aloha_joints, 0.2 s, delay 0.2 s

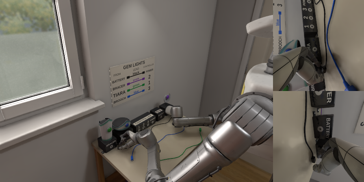R joints 16 24 -38 89 -32 -89 28, 590 -366 27, -8 -79 -61, 100 -10 0, 14, tips 15 29 135, 16 71 135, 7 47 81, -11 43 71. L joints 26 27 -56 90 -23 -55 14, 680 160 26, 58 54 -61, -68 74 1, 15, tips 15 -28 134, 17 -72 135, 7 -47 80, -11 -43 71. Torso joints 803. Base. Camera 68 752 777, 58 -71 -41, -78 -63 -1
[0.447, 0.479, -0.983, 1.563, -0.407, -0.956, 0.240, 0.14, 0.015, -0.028, 0.134, 0.017, -0.072, 0.135, 0.007, -0.047, 0.080, -0.011, -0.043, 0.071, 0.277, 0.426, -0.663, 1.559, -0.556, -1.548, 0.490, 0.13, 0.015, 0.029, 0.135, 0.016, 0.071, 0.135, 0.007, 0.047, 0.081, -0.011, 0.043, 0.071, 0.803, 0.000, 0.000, 0.000]

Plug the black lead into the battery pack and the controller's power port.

[0.436, 0.465, -0.984, 1.516, -0.437, -0.918, 0.265, 0.06, 0.015, -0.034, 0.134, 0.017, -0.064, 0.136, 0.007, -0.047, 0.080, -0.011, -0.043, 0.071, 0.272, 0.419, -0.670, 1.520, -0.564, -1.515, 0.519, 0.01, 0.017, 0.039, 0.135, 0.017, 0.065, 0.135, 0.006, 0.047, 0.081, -0.011, 0.043, 0.071, 0.803, 0.000, 0.000, 0.000]
